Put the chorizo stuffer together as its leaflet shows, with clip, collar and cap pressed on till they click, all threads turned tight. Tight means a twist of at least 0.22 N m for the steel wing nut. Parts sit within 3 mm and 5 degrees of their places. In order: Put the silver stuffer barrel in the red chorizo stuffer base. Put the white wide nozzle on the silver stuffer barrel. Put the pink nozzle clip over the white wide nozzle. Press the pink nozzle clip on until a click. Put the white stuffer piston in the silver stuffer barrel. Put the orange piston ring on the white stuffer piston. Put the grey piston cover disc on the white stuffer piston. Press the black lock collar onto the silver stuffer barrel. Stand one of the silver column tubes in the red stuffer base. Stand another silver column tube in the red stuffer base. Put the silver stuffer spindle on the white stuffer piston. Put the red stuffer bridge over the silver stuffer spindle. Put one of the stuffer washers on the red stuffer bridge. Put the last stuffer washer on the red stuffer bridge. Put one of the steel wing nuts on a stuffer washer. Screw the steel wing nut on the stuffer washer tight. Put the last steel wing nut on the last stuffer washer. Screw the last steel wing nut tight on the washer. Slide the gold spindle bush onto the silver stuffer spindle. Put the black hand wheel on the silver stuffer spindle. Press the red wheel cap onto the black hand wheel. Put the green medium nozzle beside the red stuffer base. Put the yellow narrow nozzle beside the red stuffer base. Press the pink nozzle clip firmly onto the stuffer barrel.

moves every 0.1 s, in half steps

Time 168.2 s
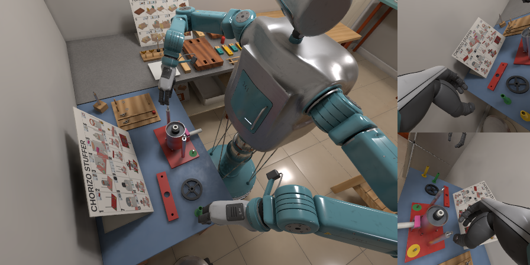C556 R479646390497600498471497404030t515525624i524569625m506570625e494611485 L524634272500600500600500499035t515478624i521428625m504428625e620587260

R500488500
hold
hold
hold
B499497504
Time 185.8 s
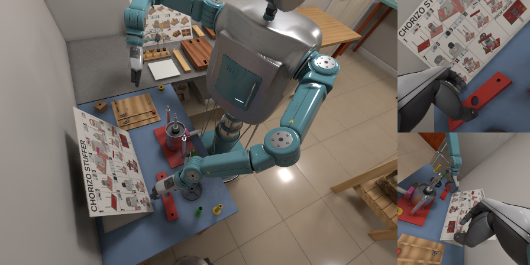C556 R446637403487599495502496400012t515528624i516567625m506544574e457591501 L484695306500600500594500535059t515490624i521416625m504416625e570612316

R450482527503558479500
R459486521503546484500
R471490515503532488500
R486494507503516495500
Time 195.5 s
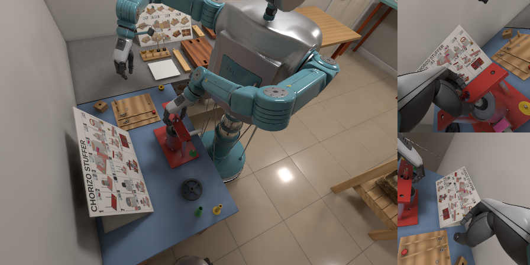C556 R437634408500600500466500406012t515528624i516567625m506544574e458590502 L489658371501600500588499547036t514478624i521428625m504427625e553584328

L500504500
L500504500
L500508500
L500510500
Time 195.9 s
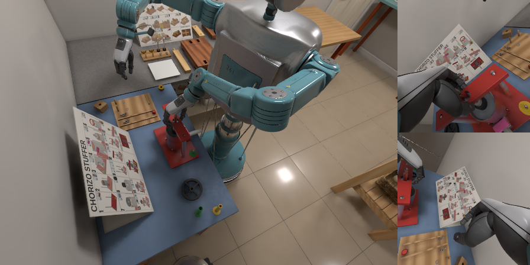C556 R437634408500600500466500406012t515528624i516567625m506544574e458590502 L489659371501600500588499547036t514478624i521428625m504427625e552585328

L500510500
L500510500
L500498500
hold
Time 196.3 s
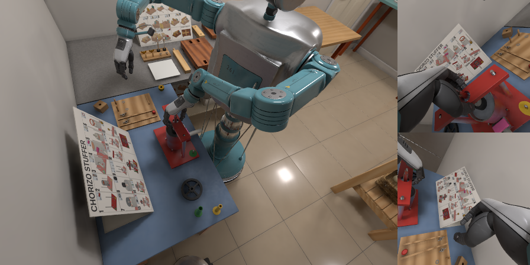C556 R438634408500600500466500406012t515528624i516567625m506544574e458590502 L489660371501600500588499547036t514478624i521428625m504427625e552585328

hold
hold
hold
Lt504465487
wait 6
L501500498
hold
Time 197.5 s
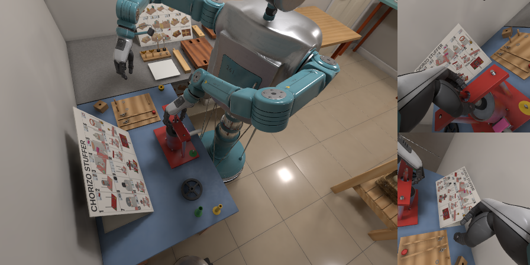C556 R437634408500600500466500406012t515528624i516567625m506544574e458590502 L489660371501600500588499547036t514478624i521428625m504427625e553585328

L501502498
L502502501
hold
hold
L499500502
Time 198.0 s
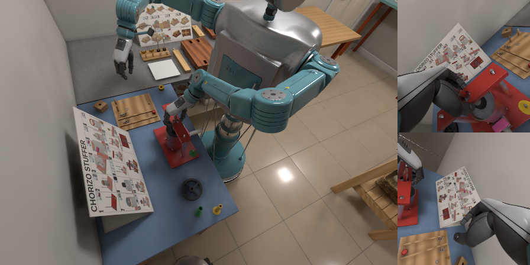C556 R437634408500600500466500406012t515528624i516567625m506544574e458590502 L489661371501600500588499547036t515478624i521428625m504427625e553586328

hold
L497500501
L498500499
L499502497
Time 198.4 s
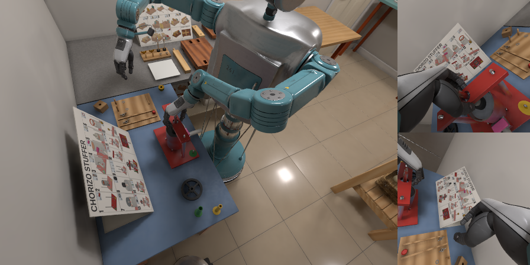C556 R437634408500600500466500406012t515528624i516567625m506544574e458590502 L489661371501600500588499547036t514478624i521428625m504427625e552586328

L501502498
L500502500
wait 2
Rt500499500
Rt500494502i499507502
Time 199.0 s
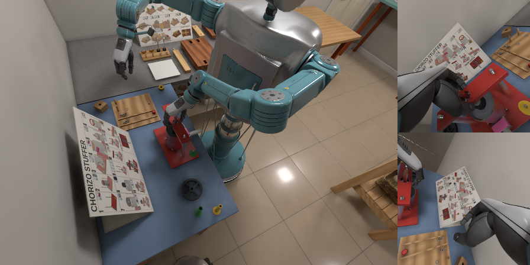C556 R437634408500600500466500406013t515527624i516567625m506544574e458590502 L489662371501600500588499547036t515478624i521428625m504427625e552587328

Rt500482502i499520502
Rt500471501i499528501
Rt501469498i501527498
Rt500477496i501519496
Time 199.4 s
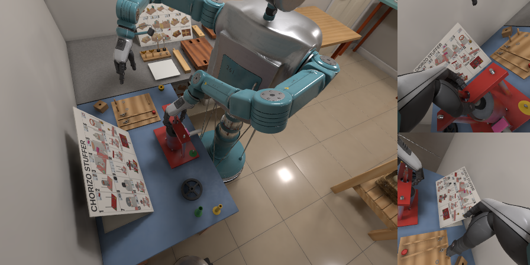C556 R437634408500600500466500406061t515496625i515598626m506544574e458590502 L489662371501600500588499547036t515478624i521428625m504427625e552587328

Rt500488497
hold
hold
hold
R493524506500518500500t500503501i500496501 L500502500t503475492i500516496m500509497
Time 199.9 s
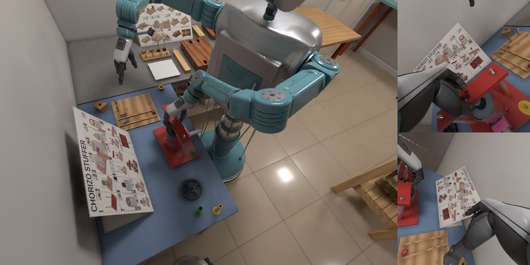C556 R437634408500600500465500406071t515488623i515603625m506544574e458590502 L489662371501600500588499547036t515478624i521428625m504427625e552587328

R484552510500536500500t500509501i500490501 Lt501492498i500505499m500503499
R477576516500552500500t500511501i500488500 Lt500501500i500499500m500499500
R475588519500562500500t500512500i500492498 Lt500501500i500498500m500498500
R473594520500568500500t500510497i500492490 Lt500501500i500498500m500498500
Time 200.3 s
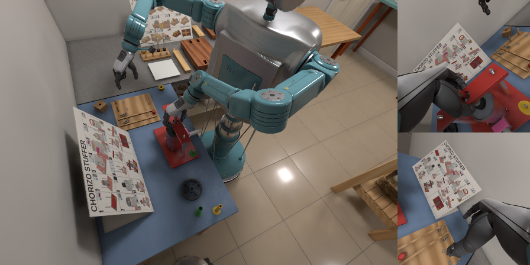C556 R433651412501600500432501427050t515501624i515589624m506544574e458593502 L489662371501600500588499547041t514481624i521425625m504425625e552587328

R473596520499570502500t500511491i500489483 Lt500501500i500498500m500498500
R471596520499570502500t501512483i501489485 Lt500507500i500494500m500494500
R471596520499570502500t500509486i501490492 Li500493500m500494500
R473598520502568501500t500510491i501490498e476528442 Li500496500m500497500
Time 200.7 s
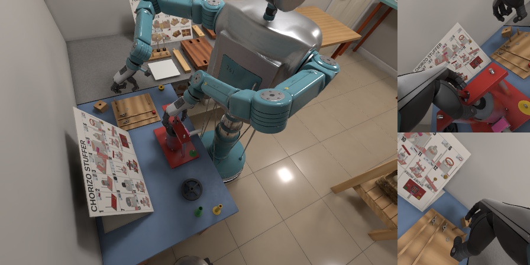C556 R427671416500600500405500469029t516516608i516574608m506544574e454598495 L489662371501600500588499547052t514487624i521419625m504419625e552587328

R473598520502568501500t501510497i501494500e478532434 L500496500t501501500i500499500
R471596520500570500500e482542430 L501476498i500501500
R474594519500568500500t500502499i501495498m500500499e488546432 L508456493
R476584518499562502500t500497500i500498500m499500500 L530452465
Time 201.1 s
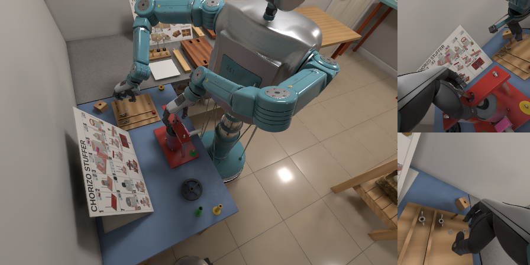C556 R421691420501600500401501517017t517523606i518567607m506544574e451606482 L490656370501600500588499547052t515487624i521419625m504420625e554584327

R481572513501550503500t500501500i500499500 L553460434500502500500
R489552508502532501500t500501500i500499500 L570470416502504501500e593470433
R496534503500514500500t500509498i501492497m501500498 L575476411502504501500e605474436
R498520504t501502500i500501500m501500500 L575478411500504500500e614480441
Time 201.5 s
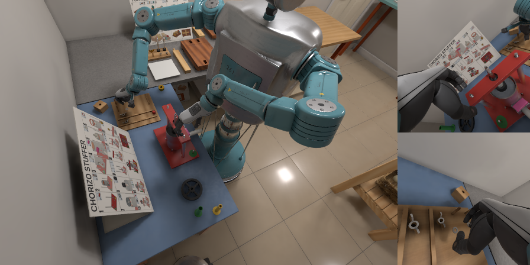C556 R419701422500600500407500537012t517527606i518563606m506544573e451613474 L505650352500600500589500545052t515487624i521420625m504420625e572577314

R499514502i500502501 L575478411498506499500e622484451
L575478409e625486464
R501502498 L575478409501504498500e634492472
L575476409501504498500e635496486
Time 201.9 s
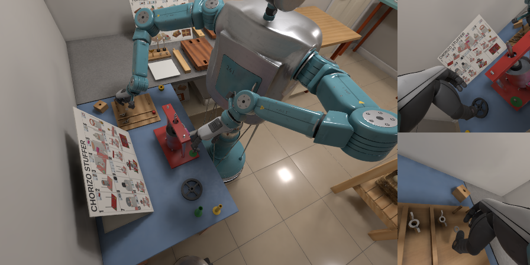C556 R419702422500600500407500536015t518526607i518567608m507544574e451614473 L520645333500600500591500542052t515487624i521420625m504420625e599575305

L575476409501504498500e634504497
L575478411500504500500e629512507
L575478409500504500500e622518517
L575478409498504499500e612526524
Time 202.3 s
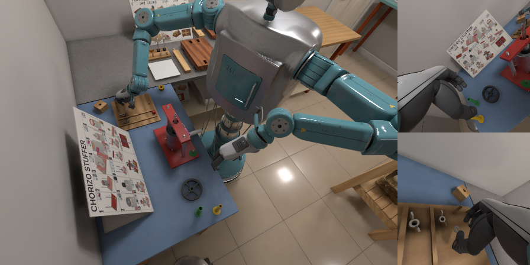C556 R419703422500600500407500536015t518526607i518567608m507544574e451614473 L536640314499600500592501539052t515487624i521420625m504420625e626577307

L575476409498504499500e597528530
L574478413501504498500
L569480418501506498500
L556484433
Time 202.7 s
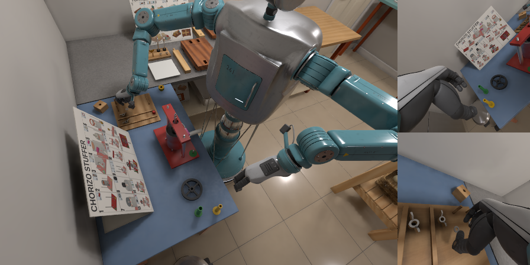C556 R419702422500600500407500536015t518526607i518567608m507544574e451614473 L551635297499600501593500536052t515487624i521420625m504420625e645584313

L540488452
L520494476
L506498492
hold
hold
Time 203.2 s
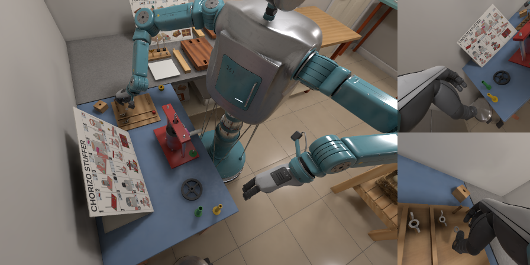C556 R419702422500600500407500536015t518526607i518567608m507544574e451614473 L555634292500600500593500536052t515487624i521420625m504420625e649586315

hold
hold
R500504500
R500508500
R500512500
